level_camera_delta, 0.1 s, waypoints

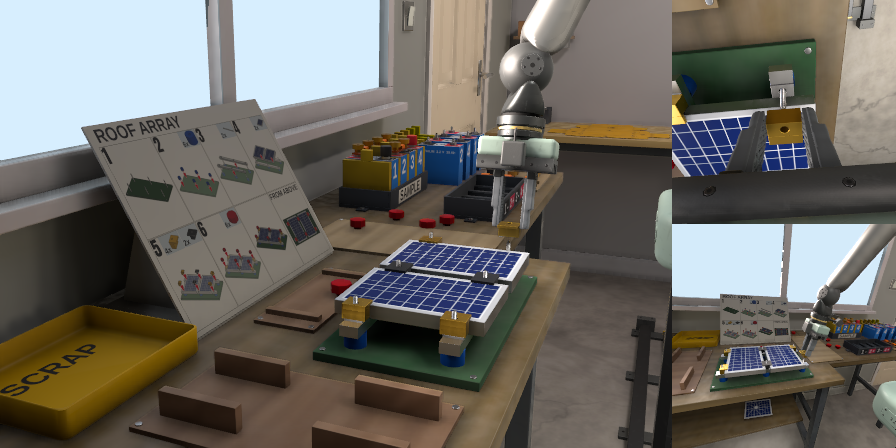R 259 271 1040, -10 97 -21, 91 0 -41, 29. Base. Camera 1197, 0 26 97, 100 1 0

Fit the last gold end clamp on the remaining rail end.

R500509502500501500490 B500500500
